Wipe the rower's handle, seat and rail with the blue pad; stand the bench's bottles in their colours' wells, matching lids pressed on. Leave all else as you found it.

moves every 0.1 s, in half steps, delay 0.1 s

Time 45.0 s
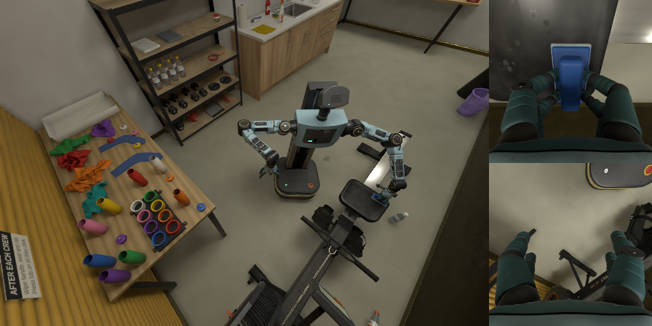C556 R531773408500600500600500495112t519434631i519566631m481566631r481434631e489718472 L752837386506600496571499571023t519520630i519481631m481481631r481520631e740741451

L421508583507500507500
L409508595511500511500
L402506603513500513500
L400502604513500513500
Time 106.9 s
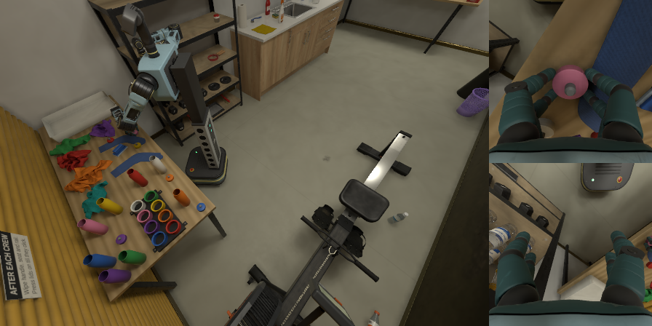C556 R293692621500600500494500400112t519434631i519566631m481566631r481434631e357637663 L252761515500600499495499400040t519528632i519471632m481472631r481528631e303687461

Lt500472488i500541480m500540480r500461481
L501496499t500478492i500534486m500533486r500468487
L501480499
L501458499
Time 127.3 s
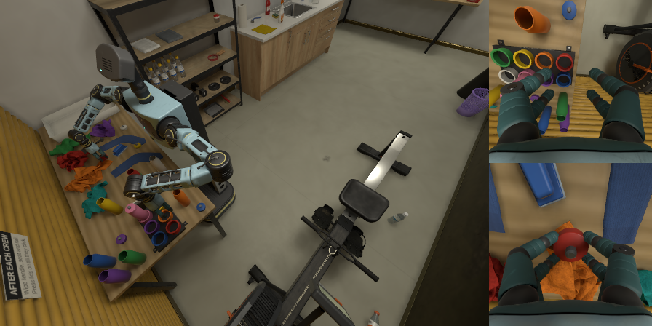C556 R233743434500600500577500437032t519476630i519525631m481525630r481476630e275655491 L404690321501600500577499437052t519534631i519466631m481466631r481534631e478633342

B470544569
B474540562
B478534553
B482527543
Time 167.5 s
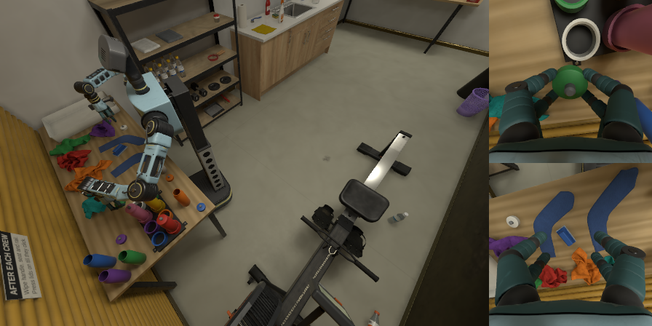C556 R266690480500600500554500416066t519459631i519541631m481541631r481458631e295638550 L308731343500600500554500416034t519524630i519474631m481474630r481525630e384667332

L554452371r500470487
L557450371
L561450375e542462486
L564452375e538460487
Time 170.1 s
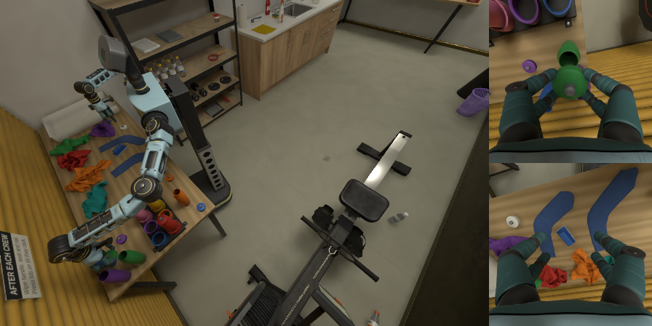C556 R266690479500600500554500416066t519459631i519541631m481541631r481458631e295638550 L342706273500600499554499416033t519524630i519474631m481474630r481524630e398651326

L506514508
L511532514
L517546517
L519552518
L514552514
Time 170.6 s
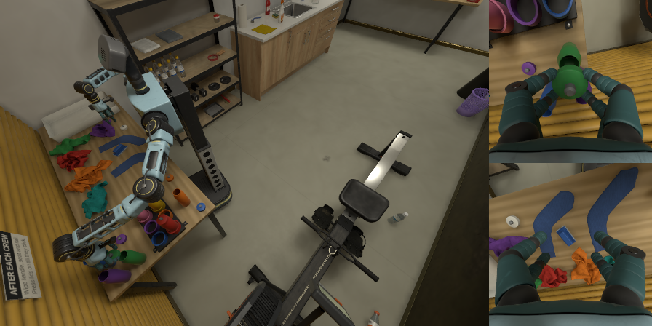C556 R266690479500600500554500416066t519459631i519541631m481541631r481458631e295638550 L343709275500600499554499416033t519524630i519474631m481474630r481524630e400652327

L510546510
L506542506
L501538504
L500536503
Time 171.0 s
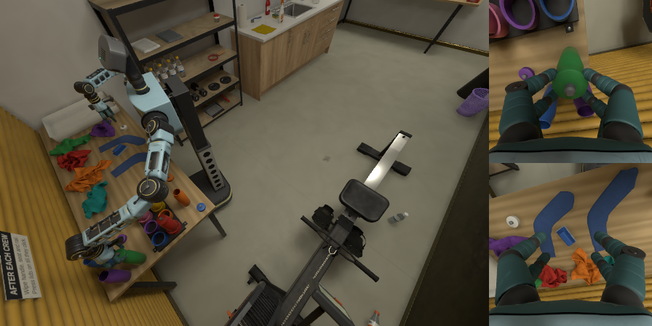C556 R266690479500600500554500416066t519459631i519541631m481541631r481458631e295638550 L345717276500600499554499416033t519524630i519474631m481474630r481524630e402655327

L501534501
L503532503
L501530501
L501530501t499475490i501541478m501541478r501461479
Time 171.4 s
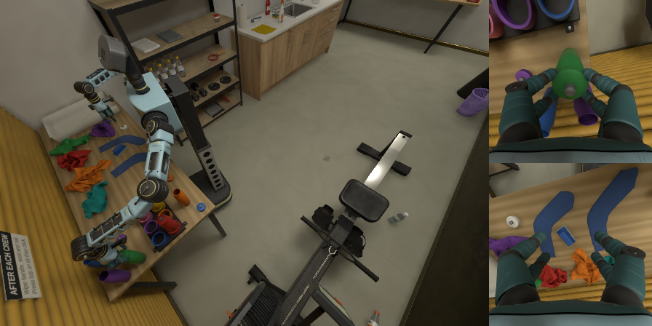C556 R266690480500600500554500416066t519459631i519541631m481541631r481458631e295638550 L345722277500600499554499416033t519524630i519474630m481474630r481525630e401656327

L503528500501500499500t499472487i500542477m500542477r500459477
hold
Lt499472488
hold
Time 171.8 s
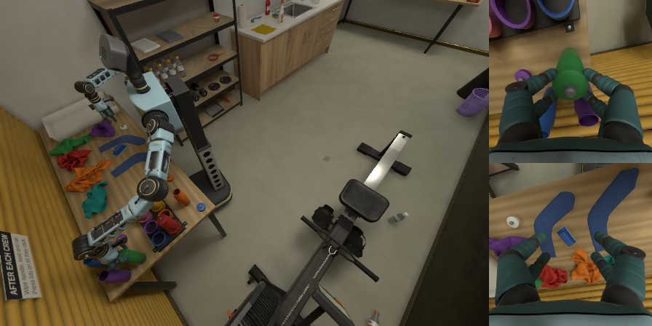C556 R266690480500600500554500416066t519459631i519541631m481541631r481458631e295638550 L345723277500600499554499416033t520524629i519475630m481475630r481525630e401657328

hold
L503502500
L503480500
L504446499
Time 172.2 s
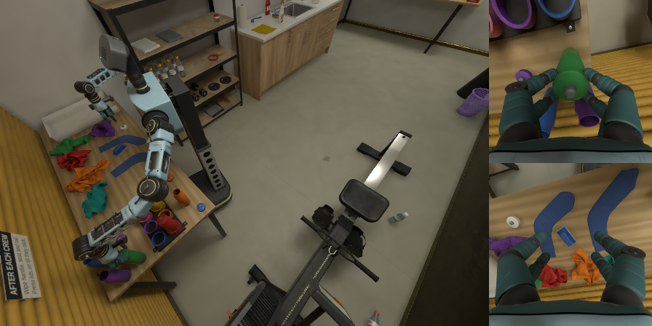C556 R266690480500600500554500416066t519459631i519541631m481541631r481458631e295638550 L345723277500600499554500416032t520524629i519475630m481475630r481525630e401657328

L503406500e513462493
L503374506
L501358510
L497352517500502500500
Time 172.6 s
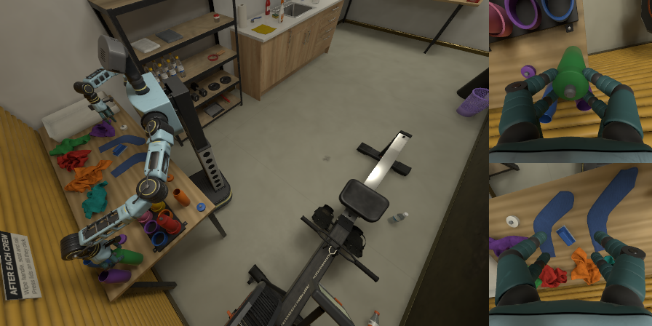C556 R266690479500600500554500416066t519459631i519541631m481541631r481458631e295638550 L345710276500600499554499416032t520524629i519475630m481475630r481525630e403652327

L493354524501506499500
L486358537501510499500
L481366554501512499500
L475378577500518500500
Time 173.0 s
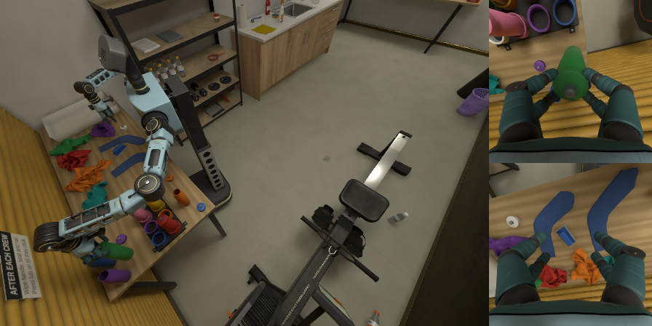C556 R266690479500600500554500416066t519459631i519541631m481541631r481458631e295638550 L343687280500600499551499414032t520523629i519475630m481475630r481525630e404646326

L468396598500522500500
L461420616500526500500
L456442628501530499500
L459458636503532500500e493488499
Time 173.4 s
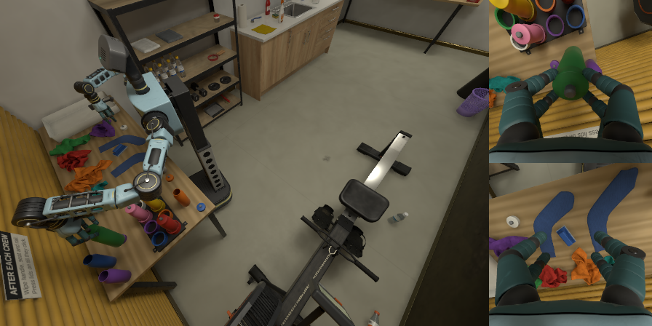C556 R266690479500600500554500416066t519459631i519541631m481541631r481458631e295638550 L339673293500600499542499409032t520523629i519475630m481475630r481525630e403643326

L464466642503534500500e491482497
L477470646503534500500e496478499
Re499500499 L486472649503534500500e494476500
L498472650503534500500e493472501
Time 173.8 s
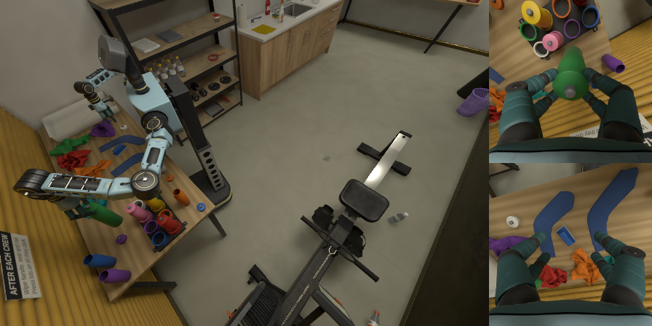C556 R266690479500600500554500416066t519459631i519541631m481541631r481458631e295638550 L333666314500600498526498403032t520523629i519475630m481475630r481525630e403641326

L507472650503534500500e494474500
L517478648504534499500e492480500
L524488647504532499500e489484500
L526518638503530497500
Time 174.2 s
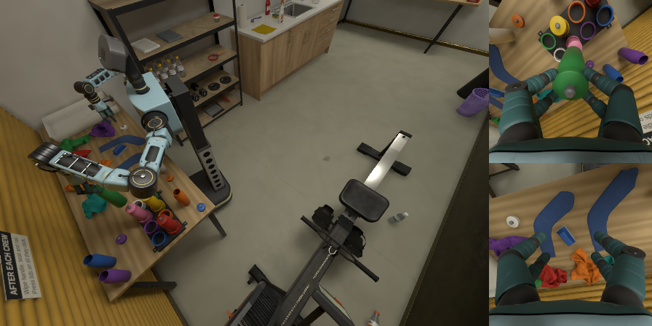C556 R266690480500600500554500416066t519459631i519541631m481541631r481458631e295637550 L333662340500600498506498400032t520523629i519475630m481475630r481525630e402637326

L526550624501528499500
L522588600503524500500
L518614576503518500500
L515632551
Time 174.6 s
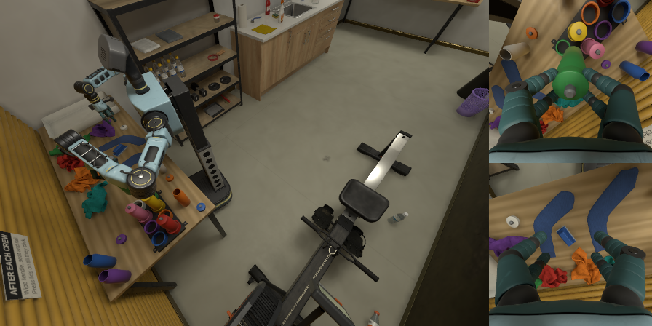C556 R266690480500600500554500416066t519459631i519541631m481541631r481458631e295637550 L336668357500600498493498400032t520523629i519475630m481475630r481525630e401637326

L510640532503506500500
L507634518503504500500
L504622510
L504598504
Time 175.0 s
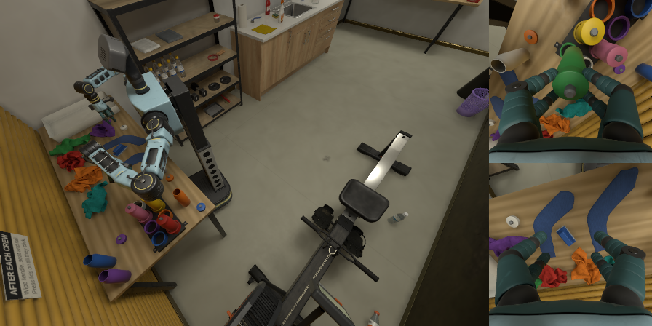C556 R266690480500600500554500416066t519459631i519541631m481541631r481458631e295637550 L337692363501600499488499401032t520523629i519475630m481475630r481525630e403644326

L504574501
L504546501
hold
hold
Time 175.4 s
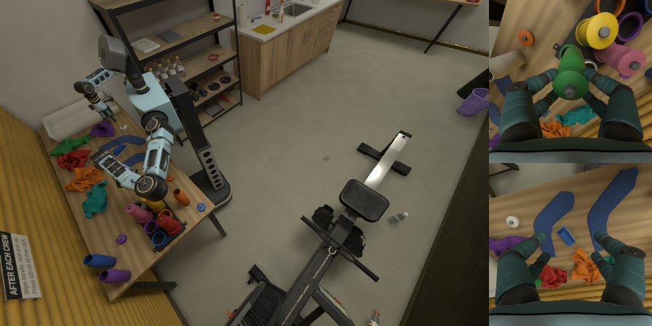C556 R266690480500600500554500416066t519459631i519541631m481541631r481458631e295637550 L338703363501600500488500401032t520523629i519475630m481475630r481525630e404649326

hold
hold
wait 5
L496510507
L492522514
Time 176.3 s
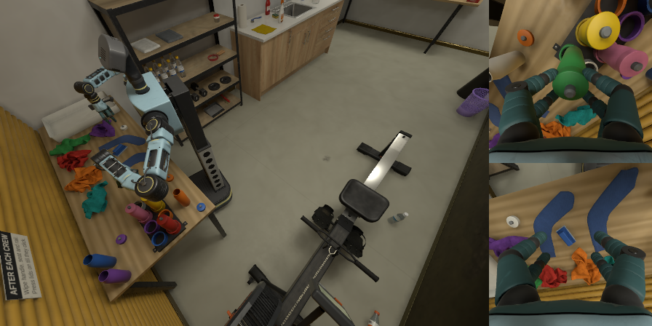C556 R266690480500600500554500416066t519459631i519541631m481541631r481458631e295637550 L338704364500600499487500401032t520523629i519475630m481475630r481525630e404649326

L490538516
L492550514e480512500
L497556509e487514502
L500554506
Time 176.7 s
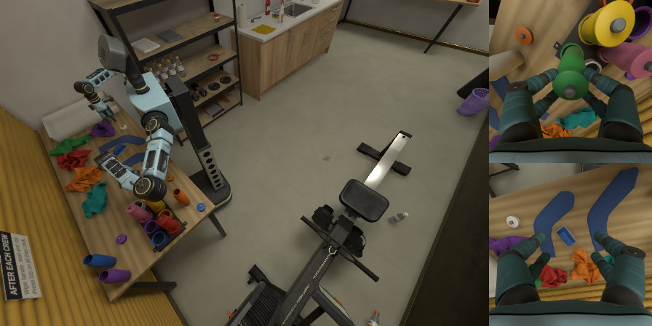C556 R266690480500600500554500416066t519459631i519541631m481541631r481458631e295637550 L336710366501600500488500401032t520523629i519475630m481475630r481525630e401651326

L503546503
L503536500
L503524500
hold
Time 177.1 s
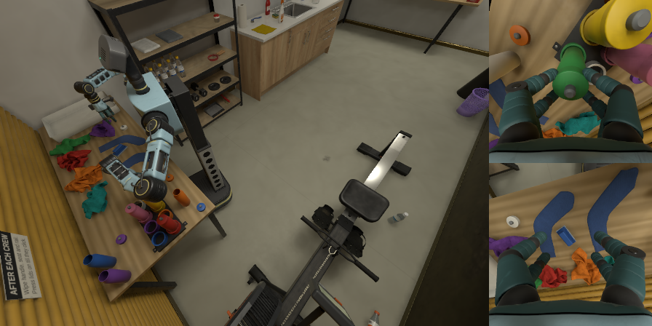C556 R266690480500600500554500416066t519459631i519541631m481541631r481458631e295638550 L336717366501600500487500401032t520523629i519475630m481475630r481525630e400653327

hold
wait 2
L503502500t499480492i500532485m500533485r500467485
L503500500t499493498i500512497m500512497r500488497
Lt500501500i500499500m500499500r500501500
